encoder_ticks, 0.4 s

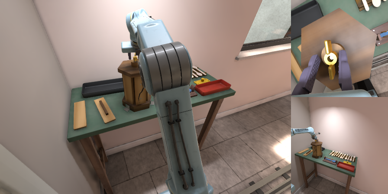R joints -12 23 -24 69 -12 71 164, 664 -47 1335, 48 -12 -87, -23 -97 0, 37. Torso joints 593. Base. Head -21 38. Camera 21 154 1593, 74 -28 -61, -35 -94 0
1907,2312,1774,2829,1907,2855,3919,37,593,0,0,2048,1814,2479

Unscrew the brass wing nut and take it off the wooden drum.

1894,2316,1765,2823,1896,2860,3946,0,593,0,0,2048,1816,2479
